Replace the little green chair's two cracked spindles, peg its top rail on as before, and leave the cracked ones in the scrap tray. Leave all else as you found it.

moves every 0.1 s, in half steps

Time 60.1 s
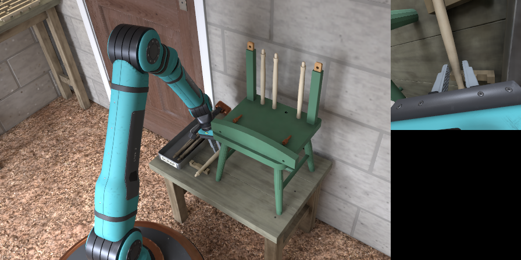C543 R494810543527594478427535559029

hold
hold
R498498500
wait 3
R500498500500500500471
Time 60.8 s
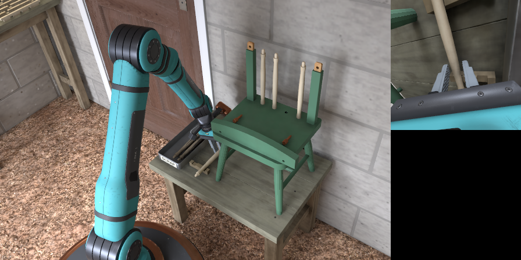C543 R494811543527594478427535559028

hold
hold
hold
R495484503
R489458508
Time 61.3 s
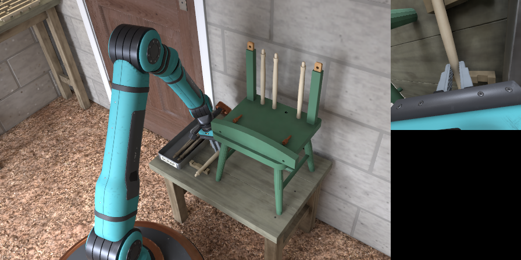C543 R494810543527594477427535559016

R479422517502498498500
R472390524508496499500
R472366528515494496500
R474354528523494495500
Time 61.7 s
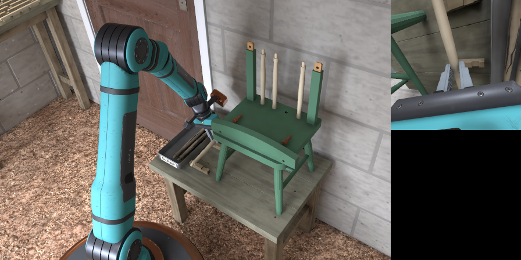C543 R490794547529594482427533559016

R478350529531492492500
R480348527536490491500
R482346528540490490500
R486344526542488490500
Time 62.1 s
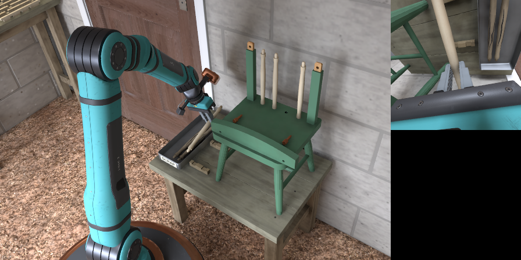C543 R487770551534594502425526561016

R491346523544488488500
R495348519546488489500
R502352514548486487500
R506356511550486487500
